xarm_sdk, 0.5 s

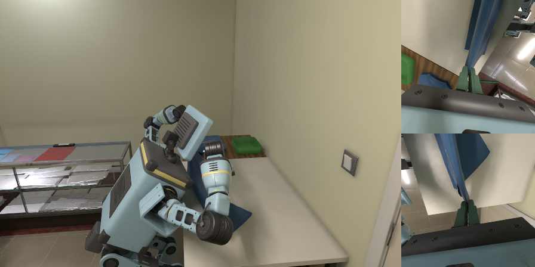R 339 -307 257, 24 0 -97, 97 0 24, 5. L 340 328 256, 25 0 -97, -97 1 -25, 5. Base. Camera -32 -1194 875, 27 90 -34, 96 -29 -1
right.set_servo_cartesian([339.4, -307.0, 256.7, 166.4, 0.2, 89.9])
right.set_gripper_position(35)
left.set_servo_cartesian([340.4, 328.3, 256.0, -165.6, -0.1, -90.6])
left.set_gripper_position(35)
base.move(0.0, 0.0, 0.0)

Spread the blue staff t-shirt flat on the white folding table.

right.set_servo_cartesian([378.5, -307.9, 227.8, 169.8, 0.1, 89.9])
right.set_gripper_position(51)
left.set_servo_cartesian([380.3, 327.4, 229.1, -169.2, 0.4, -90.7])
left.set_gripper_position(52)
